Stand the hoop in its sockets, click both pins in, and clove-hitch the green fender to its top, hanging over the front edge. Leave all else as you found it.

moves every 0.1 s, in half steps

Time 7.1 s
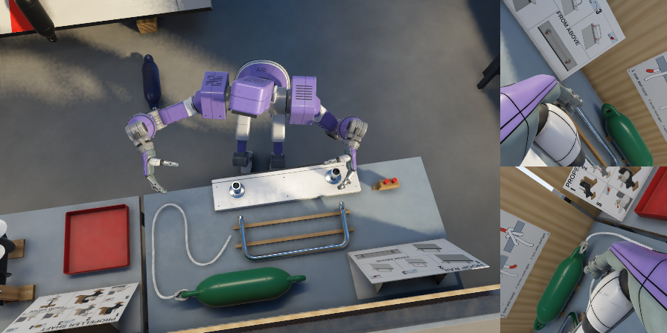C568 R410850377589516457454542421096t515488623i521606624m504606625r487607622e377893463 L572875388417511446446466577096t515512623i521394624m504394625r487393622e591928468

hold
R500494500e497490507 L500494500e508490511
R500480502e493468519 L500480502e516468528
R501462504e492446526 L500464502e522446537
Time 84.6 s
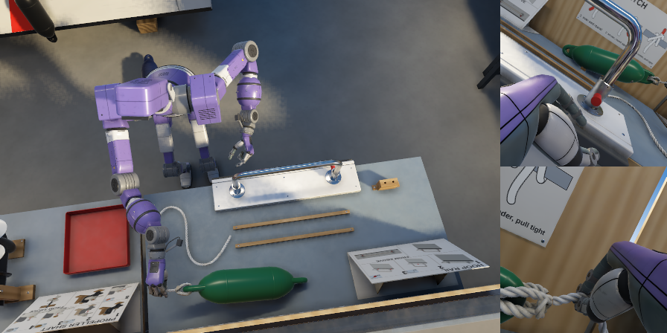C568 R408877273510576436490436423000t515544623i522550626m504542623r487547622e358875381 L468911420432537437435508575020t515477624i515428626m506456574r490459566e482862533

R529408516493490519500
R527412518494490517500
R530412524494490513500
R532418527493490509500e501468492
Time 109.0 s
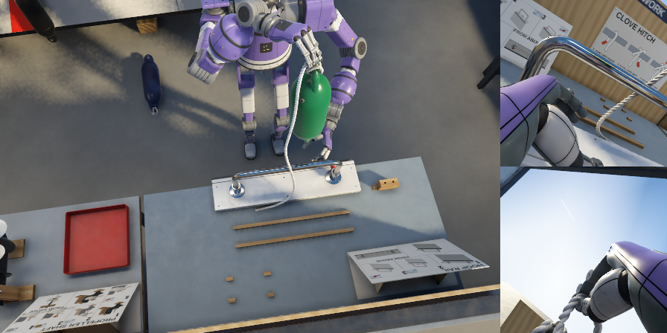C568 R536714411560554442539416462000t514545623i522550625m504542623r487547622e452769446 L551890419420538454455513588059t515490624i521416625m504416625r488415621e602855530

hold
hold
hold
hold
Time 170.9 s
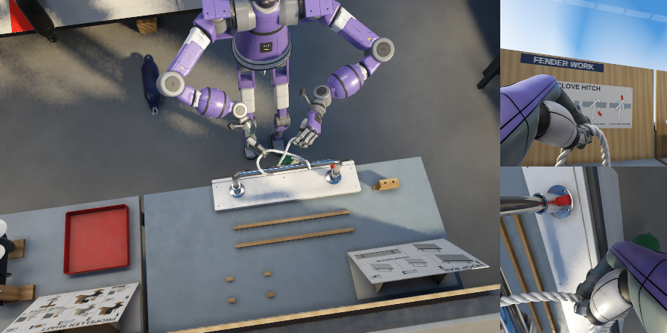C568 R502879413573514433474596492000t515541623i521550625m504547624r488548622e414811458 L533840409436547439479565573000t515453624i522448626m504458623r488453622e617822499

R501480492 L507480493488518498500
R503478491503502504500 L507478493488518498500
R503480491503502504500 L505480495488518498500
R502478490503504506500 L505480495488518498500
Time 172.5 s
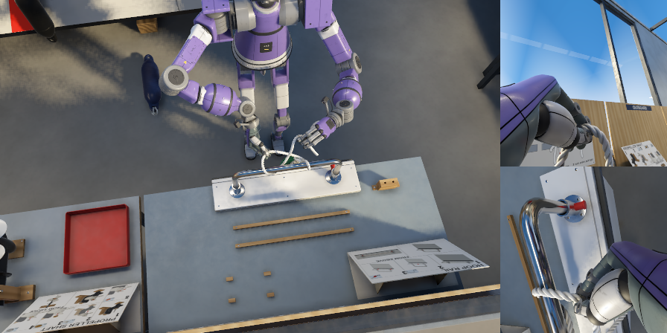C568 R505865406566527430463593501000t515541623i521550625m504547624r487548622e420796451 L537827405418536456510585551000t515453624i522448626m504458623r488453622e594854506

R508474485505504507500 L507476491482520499500
L503488495490510500500
hold
hold
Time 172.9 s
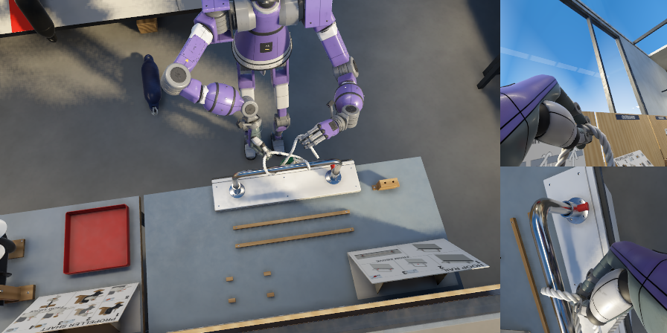C568 R505863405564530430461592503000t514541623i522550625m504547624r487548622e423792450 L537825404415534459514589544000t515453624i522448626m504458623r488453622e591854501

R500500500 L498498502502500500500
L500500500
L500500500
hold
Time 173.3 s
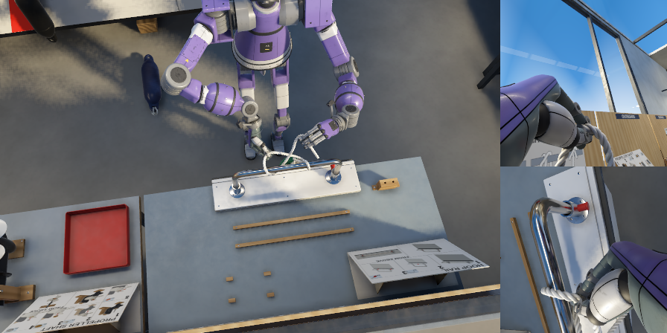C568 R506863405564530430461592503000t514541623i522550625m504547624r487548622e423792450 L537825404415534459514588545000t515453624i522448626m504458623r488453622e591854501

hold
hold
hold
hold
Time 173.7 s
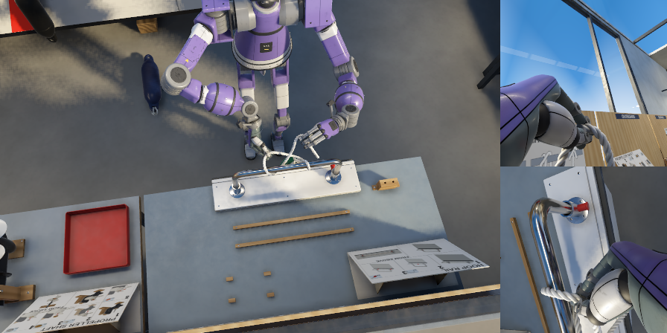C568 R506863405564530430461592503000t514541623i522550625m504547624r487548622e423792450 L537825404415534459514588545000t515453624i522448626m504458623r488453622e591854501

hold
hold
hold
hold
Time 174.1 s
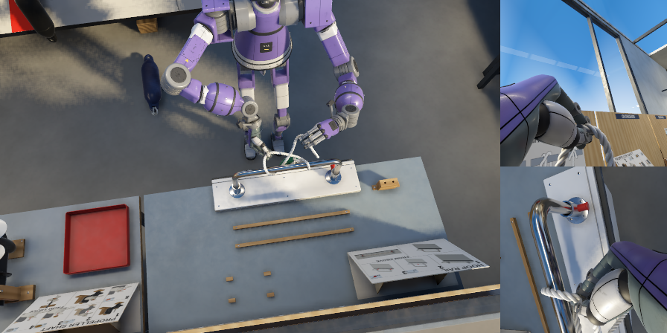C568 R506863405564530430461592503000t514541623i522550625m504547624r487548622e423792450 L537825404415534459514588545000t515453624i522448626m504458623r488453622e591854501

hold
hold
hold
hold
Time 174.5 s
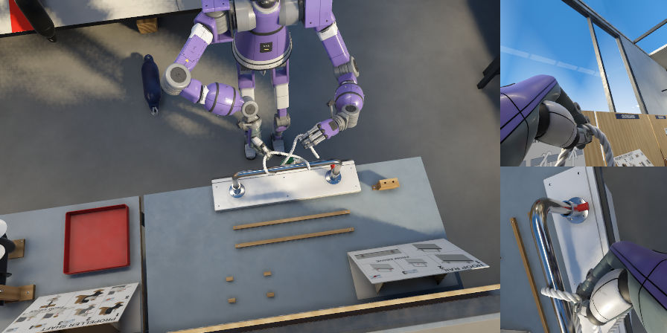C568 R506863405564530430461592503000t514541623i522550625m504547624r487548622e423792450 L537825404415534459514588545000t515453624i522448626m504458623r488453622e591854501

hold
hold
hold
hold
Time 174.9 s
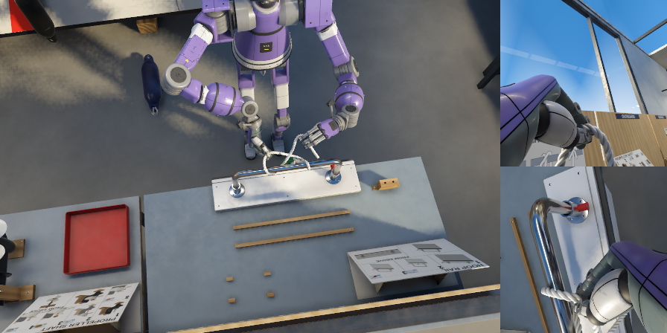C568 R506863405564530430461592503000t514541623i522550625m504547624r487548622e423792450 L537825404415534459514588545000t515453624i522448626m504458623r488453622e591854501

Rt507540476i497474486m501491494r500499499 L502494500
Rt504526487i498487494m500501498r499508501 L504488499
Rt501495499i500516501m500517501r499521501 L506484501
Rt501471501i500531500m501533502r500531501 L506484501
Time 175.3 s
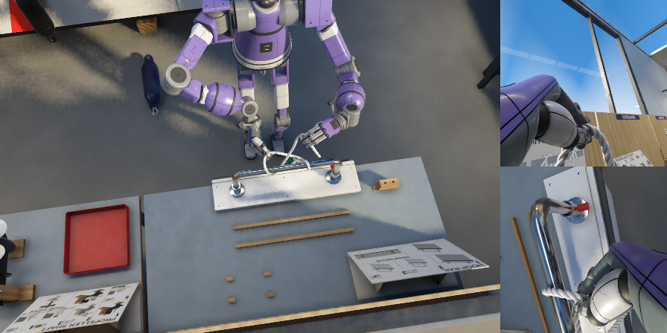C568 R506863405564530429461592503001t514541622i521557626m503556624r486562624e423792450 L538822404415534460514588545000t515453624i522448626m504458623r488453622e592853501

Rt502465502m501532501r500529498 L506484501
R497498505i500524498m501524499r502517498 L506484501
R484496517t500488500i500509499m500510499r501508498 L514478502498502498500
R472494529t500498500m500503500 L524468500494506499500
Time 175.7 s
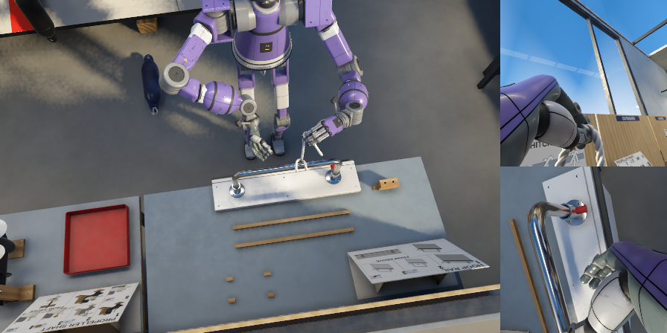C568 R503862407564530430461592503062t515508625i521585625m504585625r488585622e422792451 L541818404415535460515589544000t515453624i522448626m504458623r488453622e594851500

R465494534498498500500m500499501r500501500 L531464501492508499500
R467494533498496502500i500499500 L531460501494508499500
R470494531495492505500m500499500 L531458503494506499500
R476494528493488507500 L533454505494506501500
